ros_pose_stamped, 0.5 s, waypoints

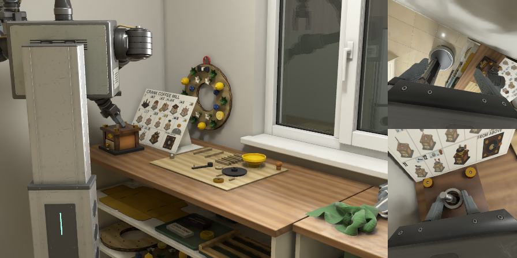R 648 -99 138, 36 -47 -81, -80 -60 0, 44. L 409 308 563, -1 0 -100, 79 -61 -1, 110. Base. Camera -1752 -443 666, 97 -1 -23, -1 -100 -1
right_pose: {position: {x: 0.6485, y: -0.0991, z: 0.1381}, orientation: {x: 0.851, y: -0.423, z: 0.277, w: 0.137}}
right_gripper: {position: 0.0443}
left_pose: {position: {x: 0.4089, y: 0.3079, z: 0.5634}, orientation: {x: -0.898, y: -0.439, z: 0.004, w: 0.004}}
left_gripper: {position: 0.1100}
base: {forward: 0.0000, left: 0.0000, turn_left: 0.000}

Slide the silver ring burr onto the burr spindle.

right_pose: {position: {x: 0.6481, y: -0.0994, z: 0.1358}, orientation: {x: 0.845, y: -0.420, z: 0.296, w: 0.145}}
right_gripper: {position: 0.0347}
left_pose: {position: {x: 0.4088, y: 0.3073, z: 0.5636}, orientation: {x: -0.898, y: -0.439, z: 0.003, w: 0.004}}
base: {forward: 0.0000, left: 0.0000, turn_left: -0.001}
